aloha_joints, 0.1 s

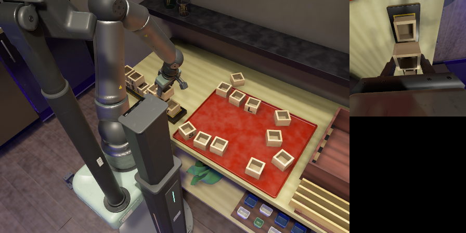R joints 62 16 -28 138 50 37 53, 130 -339 924, 34 -3 -94, 9 100 0, 56. Torso joints 525. Base. Camera -509 296 1795, 44 -47 -76, -78 -62 -7
[1.073, 0.284, -0.493, 2.400, 0.873, 0.642, 0.927, 0.51, 0.525, 0.000, 0.000, 0.000]

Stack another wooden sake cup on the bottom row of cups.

[1.122, 0.363, -0.443, 2.413, 1.004, 0.599, 0.789, 0.42, 0.525, 0.000, 0.000, 0.000]
